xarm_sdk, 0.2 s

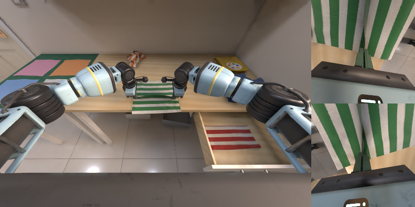R 630 -117 816, 16 7 -98, 99 1 16, 2. L 633 127 814, 15 -7 -99, -99 1 -15, 2. Base. Head 0 52. Camera 190 0 1303, 62 0 -78, 0 -100 0
right.set_servo_cartesian([630.2, -116.6, 815.9, 170.8, -4.1, 91.1])
right.set_gripper_position(15)
left.set_servo_cartesian([633.1, 126.8, 814.2, -171.5, -3.8, -91.1])
left.set_gripper_position(14)
base.move(0.0, 0.0, 0.0)
head.move(0.0, 51.5)

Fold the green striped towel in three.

right.set_servo_cartesian([627.2, -116.5, 814.9, 170.8, -4.1, 91.1])
right.set_gripper_position(130)
left.set_servo_cartesian([632.1, 125.8, 813.2, -171.6, -3.8, -91.1])
left.set_gripper_position(130)
